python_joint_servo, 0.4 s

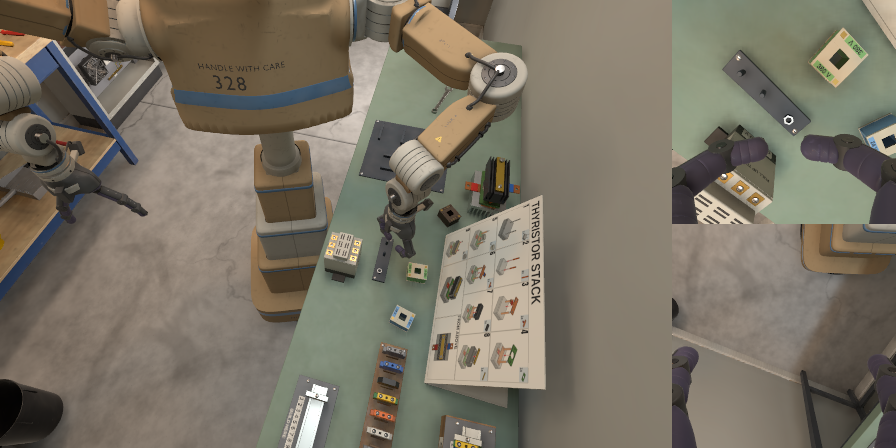R joints -31 140 24 127 -50 22 69, 314 -354 289, 0 0 -100, 0 100 0, 126, tips 0 -74 146, 0 74 147. L joints 89 36 -110 100 -71 -4 -1, 374 276 125, -1 1 -100, 90 44 0, 22, tips 0 20 130, 0 -19 131. Torso joints 665. Base. Camera 773 87 918, -51 6 -86, 12 99 -1
right.servo_j([-0.534, 2.441, 0.411, 2.213, -0.877, 0.387, 1.204])
right.gripper.move(0.126)
right.move_thumb(0.000, -0.074, 0.146)
right.move_index(0.000, 0.074, 0.147)
left.servo_j([1.559, 0.633, -1.913, 1.747, -1.239, -0.072, -0.015])
left.gripper.move(0.022)
left.move_thumb(0.000, 0.020, 0.130)
left.move_index(0.000, -0.019, 0.131)
torso.move(0.665)
base.move(0.000, 0.000, 0.000)

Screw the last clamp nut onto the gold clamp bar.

right.servo_j([-0.536, 2.441, 0.411, 2.213, -0.876, 0.385, 1.204])
left.servo_j([1.444, 0.499, -1.921, 1.537, -1.162, -0.098, -0.002])
base.move(0.000, 0.000, -0.001)
